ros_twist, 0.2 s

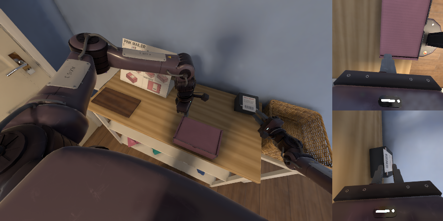R 693 -278 94, 79 57 -23, 26 4 97, 24. L 490 84 146, 0 -18 -98, -100 -1 0, 0. Base. Camera 123 29 699, 51 24 -82, 42 -91 0

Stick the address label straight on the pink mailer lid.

right_twist: {linear: {x: 0.028, y: 0.025, z: -0.020}, angular: {x: -0.06, y: 0.16, z: -0.18}}
right_gripper: {position: 0.024}
left_twist: {linear: {x: -0.003, y: -0.002, z: 0.002}, angular: {x: 0.00, y: 0.00, z: 0.00}}
left_gripper: {position: 0.000}
cmd_vel: {linear: {x: 0.000, y: 0.000}, angular: {z: 0.00}}
